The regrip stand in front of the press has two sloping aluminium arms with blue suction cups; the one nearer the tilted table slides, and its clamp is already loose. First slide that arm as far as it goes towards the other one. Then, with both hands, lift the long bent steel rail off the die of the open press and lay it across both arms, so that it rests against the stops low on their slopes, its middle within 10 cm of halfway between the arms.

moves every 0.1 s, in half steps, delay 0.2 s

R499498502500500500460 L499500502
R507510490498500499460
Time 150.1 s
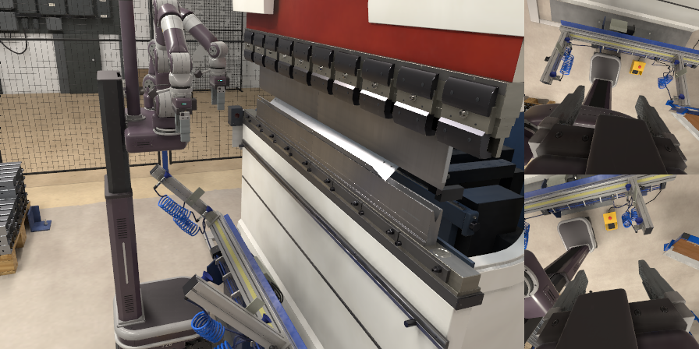C522 R442606587500600499533499406094e420512643 L460605700501600501533500406094e406514728

R518532472496500499460
R534554454496500499460 L499498502
R547572436494500500460
R556582427492500500480
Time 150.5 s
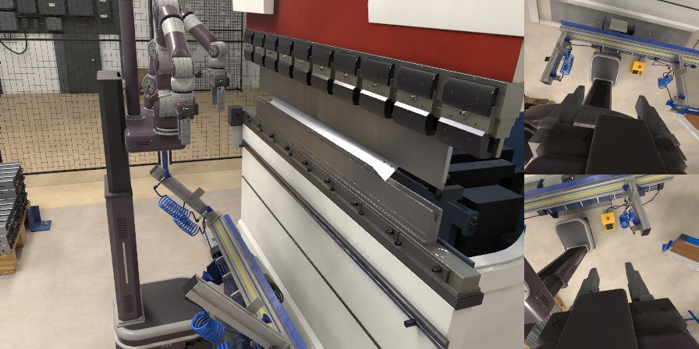C522 R445611583501600498533498406035e422512639 L460606701501600501533500406094e406514728

R563586424490500497500
R567588425488500497500
R570586430488500497500
R571586433491500495500
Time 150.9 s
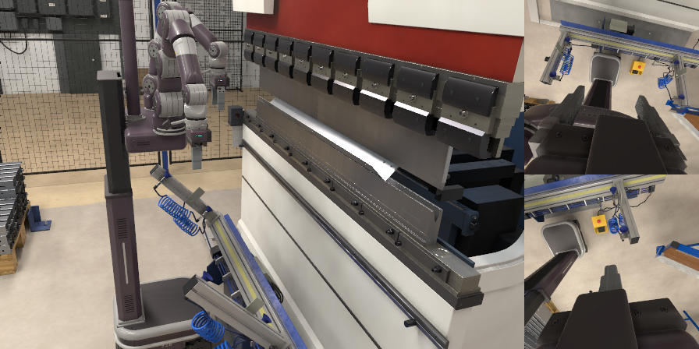C522 R457629567501600493533494406000e433520617 L460605700501600501533500406094e406514728

R574588431489500495500
R574590431489500495500
R573592433491500495500
R567596434491500495500
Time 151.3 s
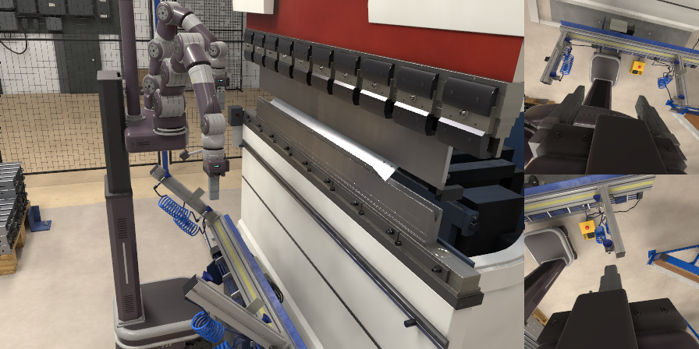C522 R473649552502599488533487406000e446536600 L460605701501600501533500406094e406514728

R556598433490500493500
R537600429
R510602428493500496500
R476604431
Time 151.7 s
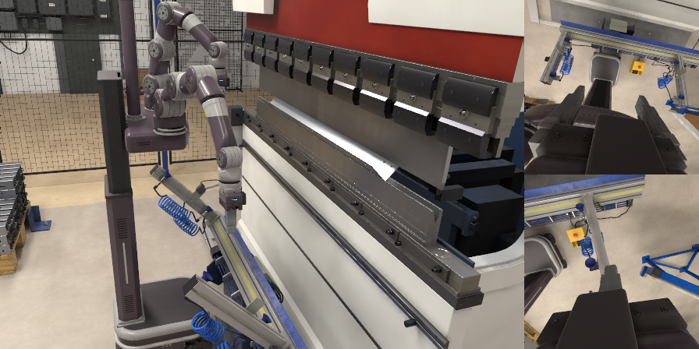C522 R487670537505598483532482407000e457559589 L460605700501600501533500406094e406514729

R445598439495500496500
R435600450
R440604464
R457602482
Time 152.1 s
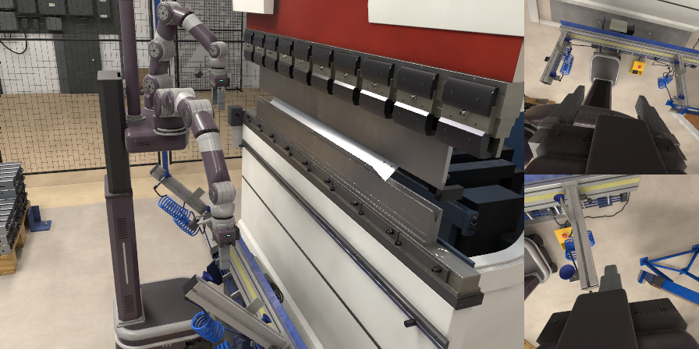C522 R480692523506598481532480407000e455584579 L460605700501600501533500406094e406514729

R476594495
R487580502
R493562504
R497540503
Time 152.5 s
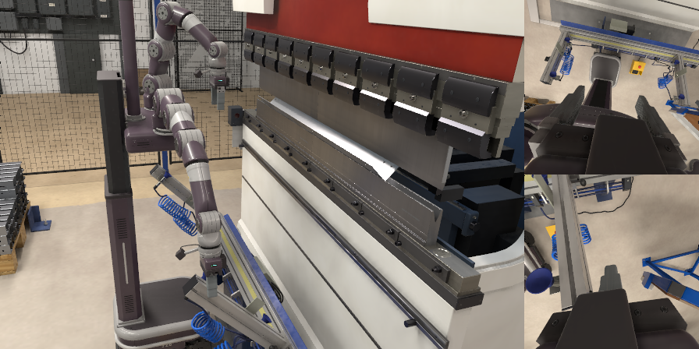C522 R473714519507598481532480407000e449608578 L460605700501600501533500406094e406514729

hold
hold
hold
hold
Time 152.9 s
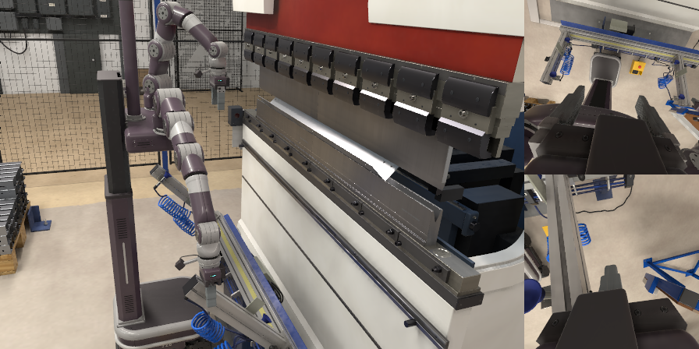C522 R472721520507598480532479408000e447620581 L460605700501600501533501406094e406514729

R497498503
R496496505
hold
R499494504
hold
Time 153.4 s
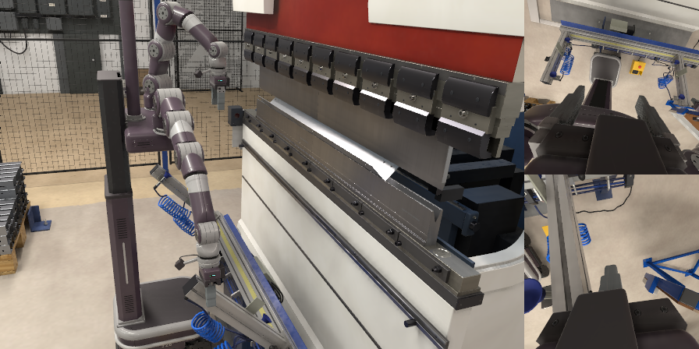C522 R472721520507598480532479408000e447620581 L460605700501600501533501406094e406514728

hold
R498498506
R493498519502500501500
R486498534504500501500
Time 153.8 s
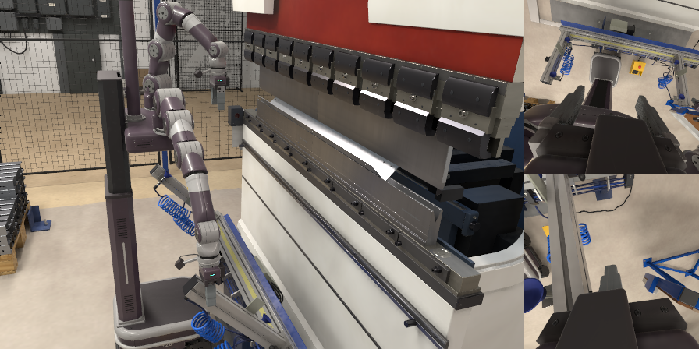C522 R472721520507598480532479408000e447619580 L460605700501600501533501406094e406514729

R481496553506500502500
R474496570506500502500
R471498581508500502500
R463500595512500503500
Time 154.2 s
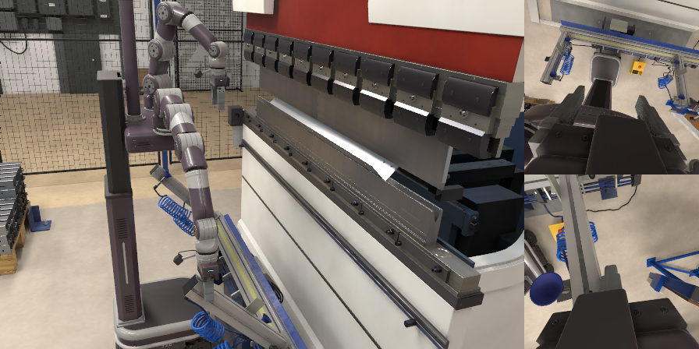C522 R469721527506598482532481407000e448611579 L460605700501600501533501406094e406514728

R461500599512500503500
R461500599511500505500
R460502597511500505500
R461502593510500503500
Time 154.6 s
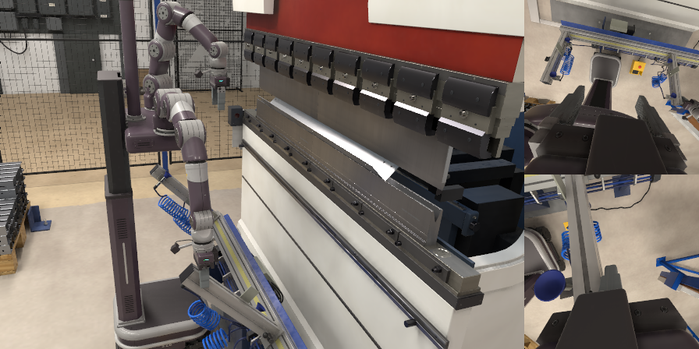C522 R463721545504599488533487406000e449600578 L460605700500600501533501406094e406514729

R462502591510502503500
R463502587510502503500
R467502580510500503500e493498517 Le504502495
R470502570507500504500e491502524
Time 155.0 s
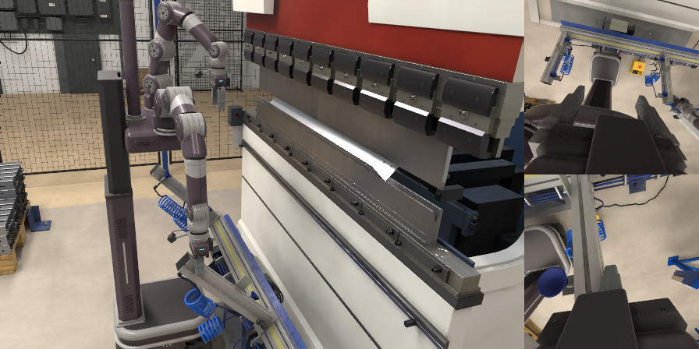C522 R457721562502600494533494406000e449595580 L460605700500600501533501406094e406514729

R476502554506500502500
R480500540504502501500
R485500529
R487500523502500501500
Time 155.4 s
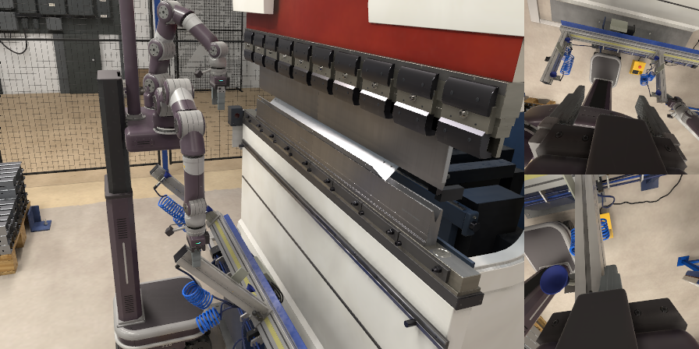C522 R453721573501600498533498406000e448594584 L460606701500600501533501406094e406513728

hold
hold
hold
hold
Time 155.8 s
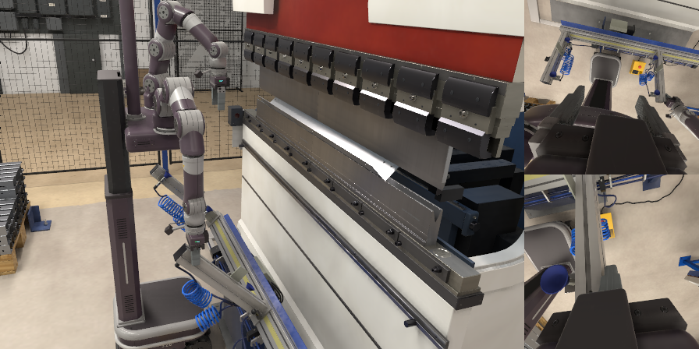C522 R452721575501600499533499406000e447593584 L460605700500600501533501406094e406513728

R498490501e507496481 L522510510496508493460
R505480489502502499500e514484458 L548522516494518486460
R515466477502500494500e514470452 L574532523494526477460
R519460478502500492500e506464464 L601538531494532469486e526498495
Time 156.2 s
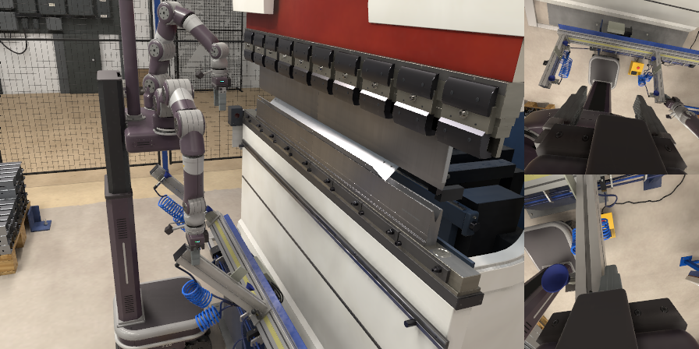C522 R452720575501600500533500406000e448593583 L463607701504600499529498404070e407514729

R519458485502500492500e498462485 L615540543500536463500e553516505
R517456492503500490500e495460496 L619538559505538460500e529508502
R521450493503498490500 L617532573510540457500e551526517
R526448495500496492500 L611528584516538457500e552528521
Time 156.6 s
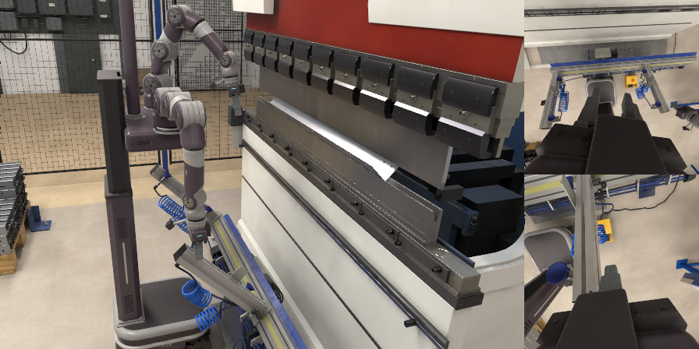C522 R456711571506600501533499406000e450585576 L485615709524597494504493400041e416517729

R541444495494490490500 L605522592523534457500e551528525
R556442493491484489500 L597518598529532458500e548530528
R580438489484478489500 L588514606532530461500e546528534
R601432489479472488500 L578510614535530464500e546528542
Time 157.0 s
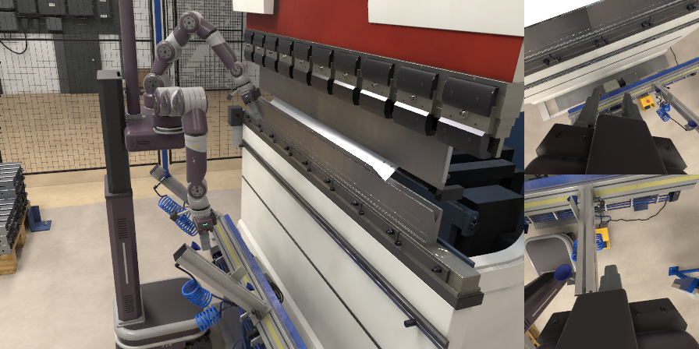C522 R464699569513599500538495408000e451574578 L508622726550586495476509403041e428523733

R615430497475468487500 L563504614535526471500e539526544
R623428508473466484500 L548502603534522476500
R624430518472466482500 L534500585528518481500
R621430526474468482500 L525500572525514486500
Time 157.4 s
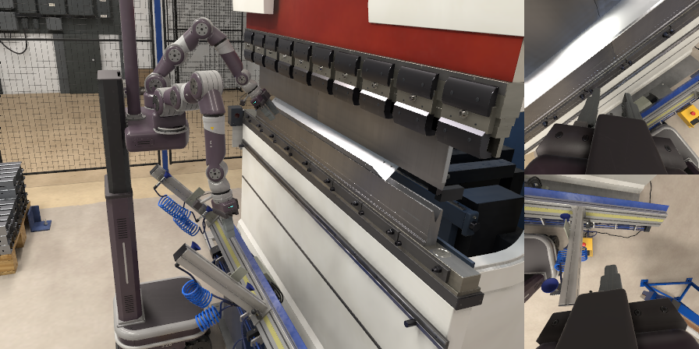C522 R487685567523596487555476420000e461563588 L524624748568574503462538416041e438529742

R621430536474468482500 L518500561522512490500
R618430546476468481500 L513500556521512491500
R613432557479470479500 L511500551519512493500
R609432568483470481500 L509500548516512494500
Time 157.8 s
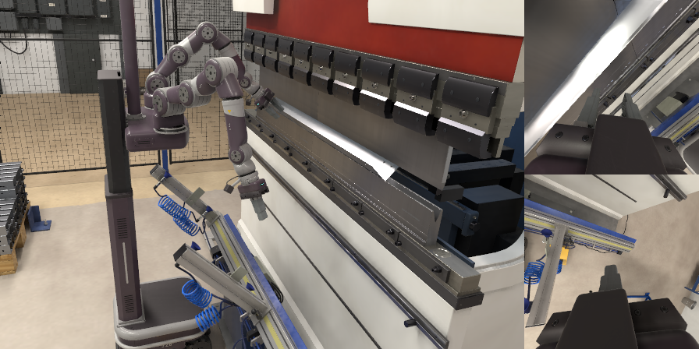C522 R514670574539589476568454442000e471554602 L529625762574567507457556429041e442533749

R604432579485470481500 L508500546516512496500
R596432587487470480500 L504500545515512498500
R589434596491470481500 L503500542513514498500
R583436605492470483500 L500500537513514499500
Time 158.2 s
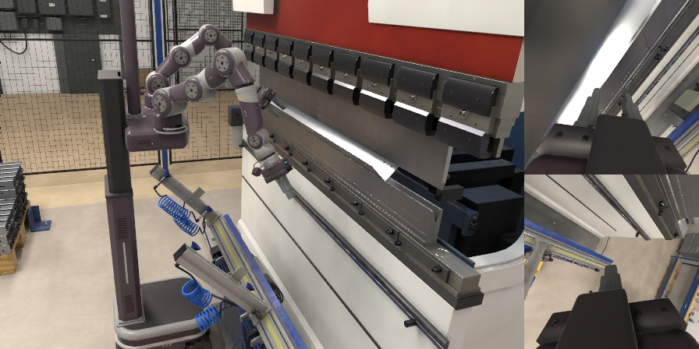C522 R538655589556579475571439465000e476548616 L532626772577563508452565441041e443536754

R574440613496470484500 L498500535510512501500
R566444619498468485500 L497500532508514502500
R558446627501466488500 L496498528506516502500
R546452632503466490500 L495498526504516501500
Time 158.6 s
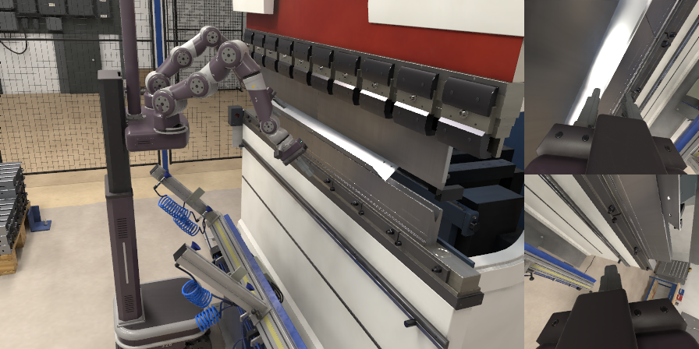C522 R556642612569570485569429484000e479543630 L532627780577563505446569452041e443538760

R536456637504466495500 L493496525504516501500
R525462640507466498500 L490494522501516502500
R513468643510464501500 L490494522501516502500
R503472644510464503500 L489494524500518500500
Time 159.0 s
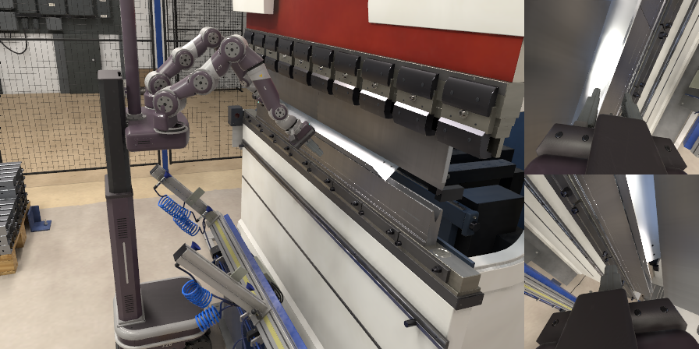C522 R566632641574567504567425500000e479539642 L531626786576564498440570462041e443539765

R493474643511464505500 L489490524500518500500
R483476641510464507500 L487488523500516500500
R476478628509466507500 L488488521499514498500
R475478611509470507500 L488488520499514496500
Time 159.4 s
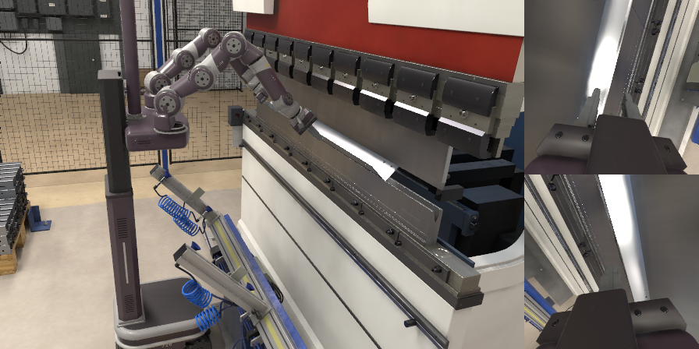C522 R566626673568567528567427512000e477537652 L530625791575565488435569470041e441541770

R475484589509476507500 L489488516499512498500
R480486565507482504500 L493490510501508498500
R485492537503488503500 L495494505501504498500
R492498514
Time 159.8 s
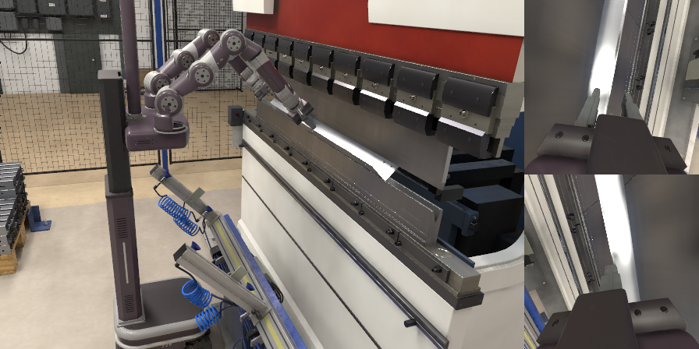C522 R561622696558568544567429522000e476535660 L527623795574564480433570476041e440542775

hold
hold
hold
hold
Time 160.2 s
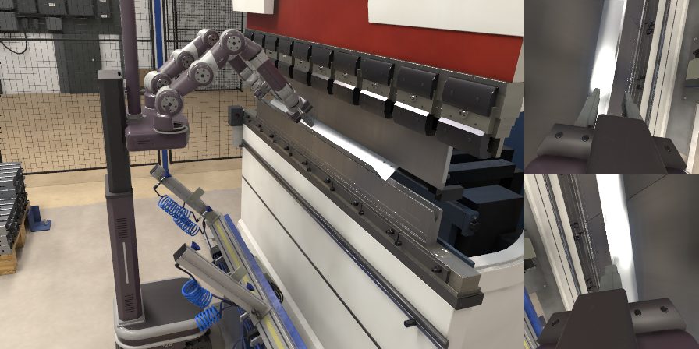C522 R560621700556569547567429524000e475535661 L527622796574564480433571477041e439542776

hold
R497500495 L496496499
hold
hold
R497498497
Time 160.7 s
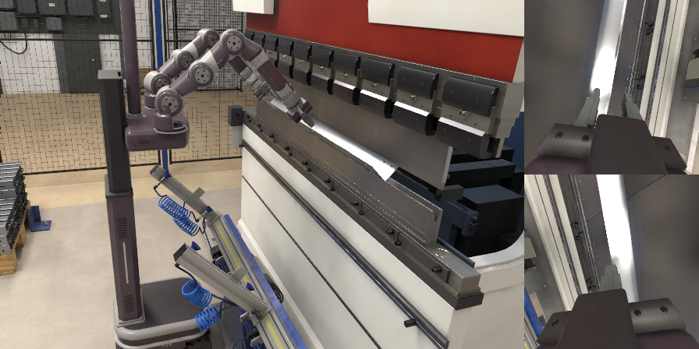C522 R560622699556569547567429524000e476535661 L527622796575564480433571477041e439542776

hold
R498498499500500500540 L499498498
R503506505500500500540 L505504495
R511516512500500500529 L516514494
R521528521 L529528492
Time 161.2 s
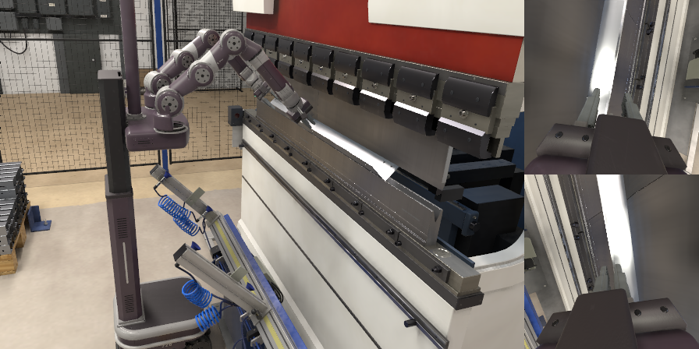C522 R560622699556569547567430524028e476535661 L527622796575564480433571477041e439542776

R529538529 L541536489
R536544535 L546542486
R538546536 L548544486
R534544533 L546540486
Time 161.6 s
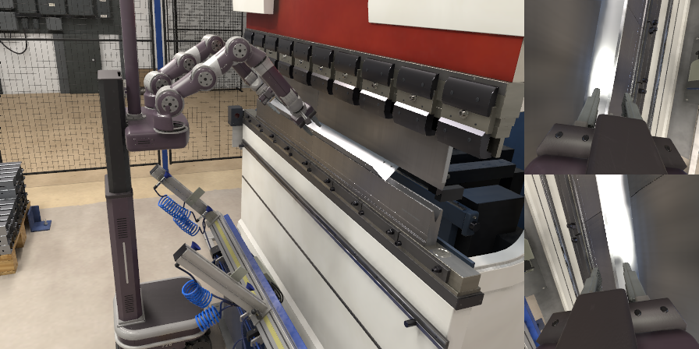C522 R565629704555569547567430524041e480542664 L535629794574564479433570477041e444548776

R529536529 L539534488
R523528523 L530526490
R515522519 L523520492
R507512510 L514510494
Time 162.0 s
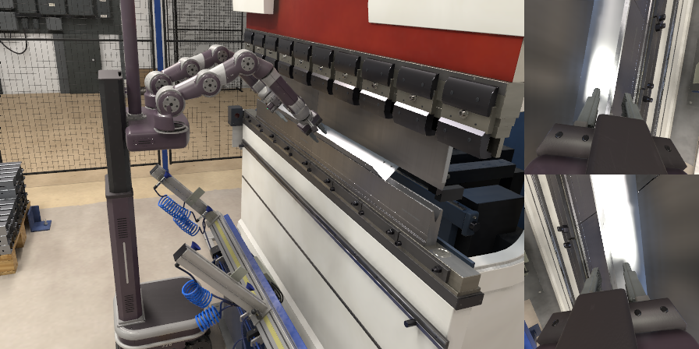C522 R573639711555569547567430524041e487554668 L545638792574564479433570477041e451560775

hold
R498498499
hold
hold
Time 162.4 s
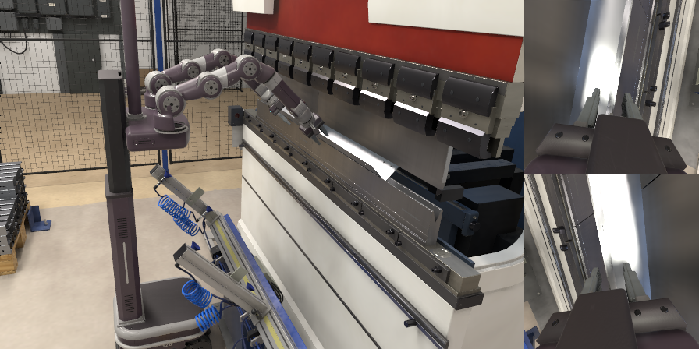C522 R575641713555569547567430524041e489559670 L547641791574564480433571477041e453564775

R496498499501500498460 L498498499500500500460
hold
L496498499
hold
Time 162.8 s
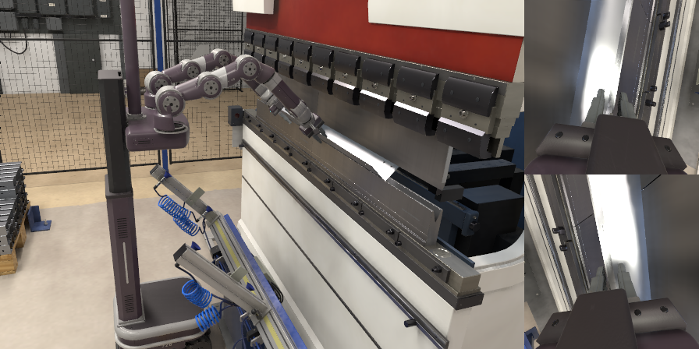C522 R575641714556569547567429524009e489559670 L547640791574564480433571477012e453564775

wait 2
R497498497
hold
R494486498499500504500 L492488498497498503500
R490470497497498510500 L488472497495498509500
R487456496497498510500 L485458494495500511500
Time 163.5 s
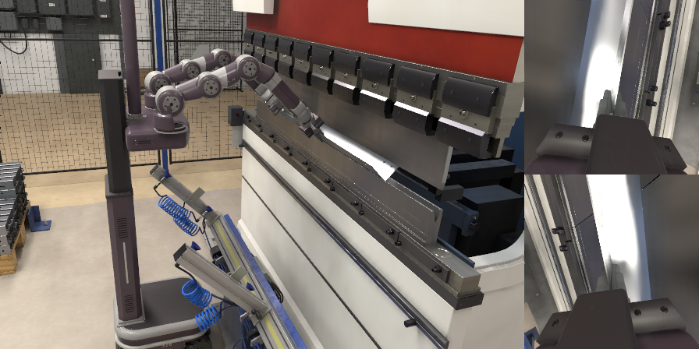C522 R575641714556569547567430524006e489559670 L548640791574564480433571477006e454564775

R483442495498498506500 L479446492496500507500
R480440496500498506500 L477440492496500505500
R481450495500498506500 L476442491496500507500
R477470493500500506500 L472462490496500505500
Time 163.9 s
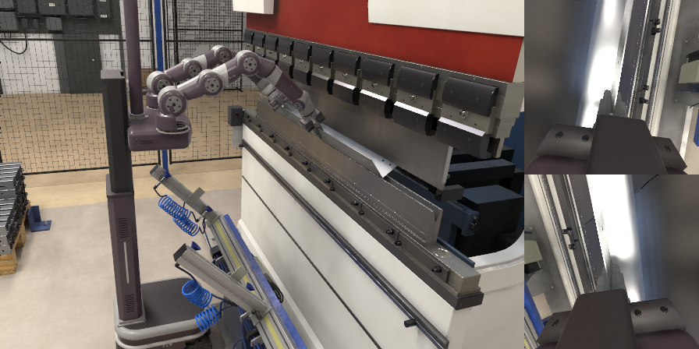C522 R572636712547577543575440527006e487554670 L545635790566572477425561474006e452560774

R470482489499500502500 L468478487497500503500
R448496479500500500500 L448496479
R423508472501500498500 L425504472499500498500
R405512463 L406514465499500498500
